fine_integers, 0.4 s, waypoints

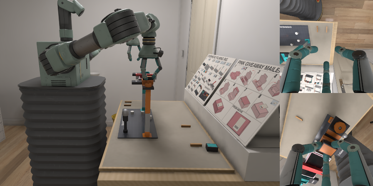R 439 -117 293, 1 1 -100, -100 -3 -1, 30, tips 0 -22 144, 20 12 144, -20 11 144. L 353 359 338, 1 0 -100, -53 85 0, 53, tips 0 35 146, 29 -18 146, -29 -17 146. Base. Camera 391 -1045 455, 1 97 -25, 100 -1 1
43898,-11696,29264,-22417,21787,6,2965,0,-2186,14413,2047,1157,14390,-2047,1072,14408,35299,35873,33781,-8586,30167,-51,5251,0,3452,14622,2944,-1761,14650,-2937,-1700,14638,0,0,0

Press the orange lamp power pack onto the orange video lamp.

43830,-11849,28028,-22547,21893,112,1514,0,955,12557,-1773,-1011,11424,1841,-1103,11343,35489,35864,33733,-8591,30181,-37,5279,0,3376,14631,2936,-1755,14651,-2899,-1697,14627,-9,2,0
